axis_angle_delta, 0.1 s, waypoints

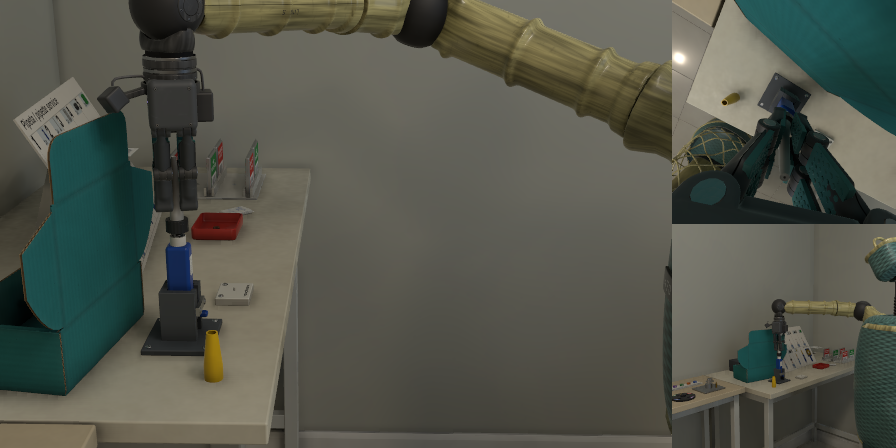R 792 -29 198, 1 0 -100, 38 -92 1, 9. Camera 436 925 485, 15 -94 -31, -99 -16 1

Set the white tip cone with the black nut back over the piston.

position: 0.0 0.0 -0.4; rotation: -0.01 0.03 1.00 13.2; gripper: 0.0
